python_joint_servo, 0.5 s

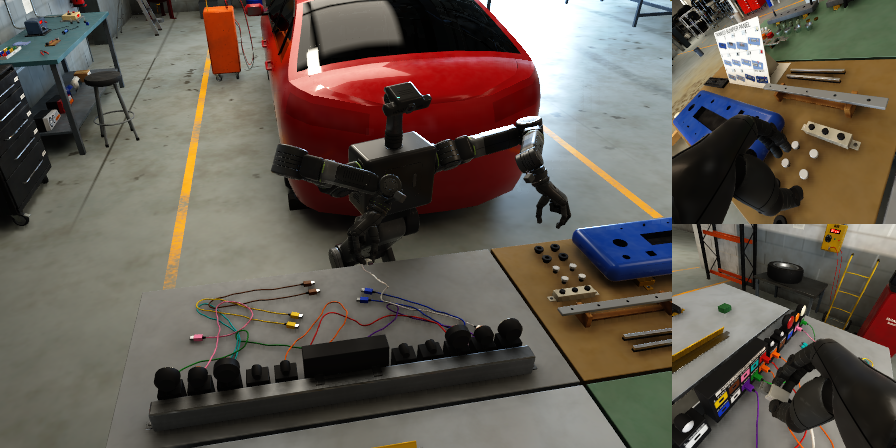R joints 147 45 -131 122 -100 103 -20, 437 -326 293, 48 -11 -87, -4 -99 11, 12, tips 15 30 124, 23 57 125, 6 57 125, -10 43 56, -22 42 51. L joints 136 73 -122 122 -111 83 -91, 436 365 221, 8 -10 -99, -77 -63 0, 44, tips 15 -17 125, 23 -76 126, 7 -76 125, -10 -40 66, -21 -39 59. Torso joints 302. Base. Camera 1498 -851 1191, -77 32 -55, 40 92 -3
right.servo_j([2.560, 0.790, -2.285, 2.134, -1.749, 1.802, -0.345])
right.gripper.move(0.012)
right.move_thumb(0.015, 0.030, 0.124)
right.move_index(0.023, 0.057, 0.125)
right.move_middle(0.006, 0.057, 0.125)
right.move_ring(-0.010, 0.043, 0.056)
right.move_little(-0.022, 0.042, 0.051)
left.servo_j([2.373, 1.282, -2.127, 2.129, -1.936, 1.453, -1.594])
left.gripper.move(0.044)
left.move_thumb(0.015, -0.017, 0.125)
left.move_index(0.023, -0.076, 0.126)
left.move_middle(0.007, -0.076, 0.125)
left.move_ring(-0.010, -0.040, 0.066)
left.move_little(-0.021, -0.039, 0.059)
torso.move(0.302)
base.move(0.000, 0.000, 0.000)

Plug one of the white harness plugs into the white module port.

right.servo_j([2.186, 0.793, -2.323, 1.857, -1.779, 1.701, -0.387])
right.gripper.move(0.001)
right.move_thumb(0.017, 0.054, 0.116)
right.move_index(0.021, 0.046, 0.121)
right.move_middle(0.006, 0.046, 0.120)
right.move_ring(-0.011, 0.042, 0.056)
right.move_little(-0.021, 0.041, 0.051)
left.servo_j([2.369, 1.281, -2.130, 2.130, -1.940, 1.450, -1.591])
left.move_thumb(0.015, -0.016, 0.124)
torso.move(0.304)
